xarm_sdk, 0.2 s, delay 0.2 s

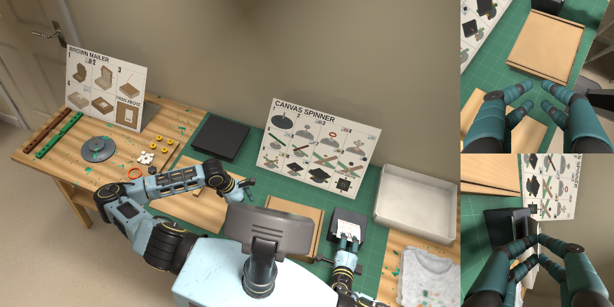R 441 -197 130, 97 5 -22, 22 1 98, 0, tips 18 -4 129, 19 6 130, -19 7 131, -19 -4 130. L 418 157 157, 22 -44 -87, -90 -43 -1, 12, tips 18 14 131, 19 -14 131, -19 -13 132, -19 14 131. Base. Camera -227 -53 1270, 58 25 -78, 40 -92 0
right.set_servo_cartesian([440.8, -196.7, 129.5, 102.7, -0.1, 93.1])
right.set_gripper_position(0)
right.move_thumb(18.3, -4.1, 129.3)
right.move_index(18.6, 6.3, 130.0)
right.move_middle(-18.6, 6.5, 130.5)
right.move_ring(-18.6, -3.8, 130.2)
left.set_servo_cartesian([418.0, 156.6, 157.0, -179.5, -29.8, -64.5])
left.set_gripper_position(88)
left.move_thumb(18.3, 13.6, 131.3)
left.move_index(18.6, -14.1, 130.8)
left.move_middle(-18.6, -13.5, 131.5)
left.move_ring(-18.6, 13.7, 130.9)
base.move(0.0, 0.0, 0.0)

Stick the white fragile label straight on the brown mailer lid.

right.set_servo_cartesian([426.7, -108.7, 155.3, 106.2, -0.3, 93.9])
right.set_gripper_position(2)
right.move_thumb(18.3, 12.3, 119.8)
right.move_index(18.6, -20.4, 111.9)
right.move_middle(-18.6, -22.2, 111.1)
right.move_ring(-18.6, 24.1, 110.7)
left.set_servo_cartesian([464.2, 100.7, 135.9, -178.8, -29.7, -71.2])
left.set_gripper_position(90)
left.move_thumb(18.3, 13.7, 131.3)
left.move_index(18.6, -14.4, 130.8)
left.move_middle(-18.6, -13.4, 131.5)
left.move_ring(-18.6, 13.7, 131.0)
base.move(0.1, 0.0, 0.0)
